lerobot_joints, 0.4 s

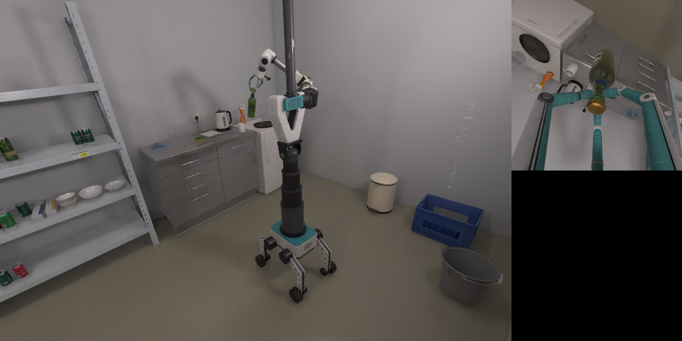R joints 99 47 -55 100 -109 103 134, 619 -202 1337, 64 0 -77, 0 100 1, 22, tips 0 -14 199, 16 10 198, -16 11 200. Torso joints 415. Base. Camera -987 941 1518, 75 -51 -41, -59 -80 -10
{"j1.pos": 99.2, "j2.pos": 47.1, "j3.pos": -55.3, "j4.pos": 99.6, "j5.pos": -109.3, "j6.pos": 103.1, "j7.pos": 134.0, "grip.pos": 12, "thumb_x.pos": 0.0, "thumb_y.pos": -14.1, "thumb_z.pos": 199.2, "index_x.pos": 15.5, "index_y.pos": 9.7, "index_z.pos": 198.1, "middle_x.pos": -16.0, "middle_y.pos": 11.1, "middle_z.pos": 199.6, "t1.pos": 414.8, "forward.pos": 0.0, "left.pos": 0.0, "turn_left.pos": 0.0}

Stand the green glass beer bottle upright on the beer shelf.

{"j1.pos": 99.4, "j2.pos": 46.8, "j3.pos": -55.3, "j4.pos": 100.3, "j5.pos": -109.7, "j6.pos": 103.0, "j7.pos": 134.6, "grip.pos": 4, "thumb_x.pos": 0.0, "thumb_y.pos": 1.9, "thumb_z.pos": 193.7, "index_x.pos": -17.0, "index_y.pos": -1.7, "index_z.pos": 187.0, "middle_x.pos": 24.5, "middle_y.pos": -7.0, "middle_z.pos": 177.6, "t1.pos": 415.0, "forward.pos": 0.0, "left.pos": 0.0, "turn_left.pos": 0.0}
